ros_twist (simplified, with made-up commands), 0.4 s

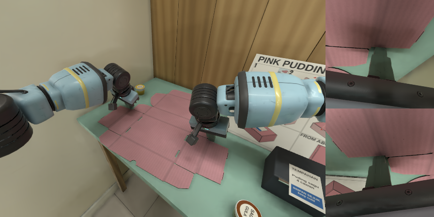R 555 -183 16, 19 -36 -91, 54 82 -21, 0. L 752 157 16, 40 0 -92, 47 86 20, 0. Base. Head 0 38. Camera 229 0 408, 79 0 -61, 0 -100 0

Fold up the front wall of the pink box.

right_twist: {linear: {x: -0.045, y: 0.043, z: 0.000}, angular: {x: 0.00, y: 0.01, z: 0.09}}
right_gripper: {position: 0.000}
left_twist: {linear: {x: -0.074, y: 0.056, z: -0.002}, angular: {x: 0.01, y: 0.01, z: 0.09}}
left_gripper: {position: 0.000}
cmd_vel: {linear: {x: 0.000, y: 0.000}, angular: {z: 0.000}}
head: {pan: 0.00, tilt: 0.00}
